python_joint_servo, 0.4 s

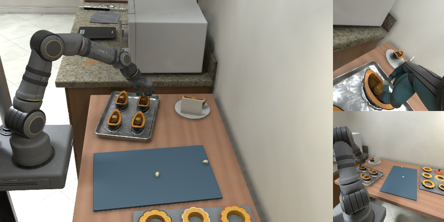R joints -54 23 -17 100 -21 30 57, 473 293 925, -5 9 -99, 100 1 -5, 3, tips 14 27 90, 15 48 92, 5 36 58. Torso joints 502. Base. Camera 412 -975 1746, 10 81 -58, 99 -9 5
arm.servo_j([-0.943, 0.402, -0.304, 1.741, -0.374, 0.526, 0.996])
arm.gripper.move(0.003)
arm.move_thumb(0.014, 0.027, 0.090)
arm.move_index(0.015, 0.048, 0.092)
arm.move_middle(0.005, 0.036, 0.058)
torso.move(0.502)
base.move(0.000, 0.000, 0.000)

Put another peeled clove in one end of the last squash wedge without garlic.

arm.servo_j([-1.080, 0.522, -0.400, 1.640, -0.401, 0.621, 1.350])
arm.gripper.move(0.000)
arm.move_thumb(0.015, 0.029, 0.090)
arm.move_index(0.016, 0.046, 0.091)
